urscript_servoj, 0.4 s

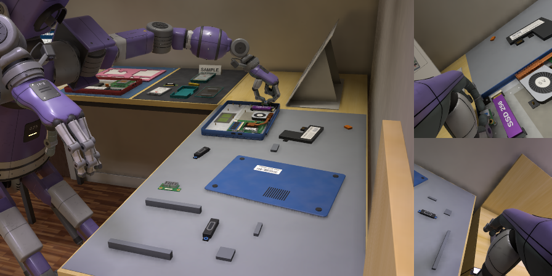R joints 120 58 -57 119 -109 97 -126, 514 -215 220, 0 0 -100, 100 0 0, 96, tips 15 -12 123, 21 106 124, 4 106 125, -13 107 122. L joints 86 93 -67 60 114 -43 -24, 425 700 27, 0 0 -100, -96 -28 0, 2, tips 18 -34 107, 20 -56 109, 6 -45 63, -11 -43 55. Torso joints 313. Base. Camera 1077 -596 514, -54 75 -39, 82 57 -5
servoj([2.0867, 1.0172, -0.9879, 2.0822, -1.9096, 1.6924, -2.2059]) # right
rq_move(0) # right
set_thumb([0.015, -0.012, 0.123]) # right
set_index([0.021, 0.106, 0.124]) # right
set_middle([0.004, 0.106, 0.125]) # right
set_ring([-0.013, 0.107, 0.122]) # right
servoj([1.4929, 1.6247, -1.1693, 1.0558, 1.9852, -0.7487, -0.4242]) # left
rq_move(250) # left
set_thumb([0.018, -0.034, 0.107]) # left
set_index([0.020, -0.056, 0.109]) # left
set_middle([0.006, -0.045, 0.063]) # left
set_ring([-0.011, -0.043, 0.055]) # left
set_torso([0.313])
set_base([0.000, 0.000, 0.0000])

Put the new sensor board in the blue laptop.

servoj([2.0870, 1.0156, -0.9885, 2.0812, -1.9103, 1.6930, -2.2057]) # right
servoj([1.5110, 1.5733, -1.1519, 0.9218, 2.0895, -0.8535, -0.4933]) # left
rq_move(254) # left
set_thumb([0.019, -0.044, 0.101]) # left
set_index([0.020, -0.047, 0.103]) # left
set_middle([0.006, -0.045, 0.062]) # left
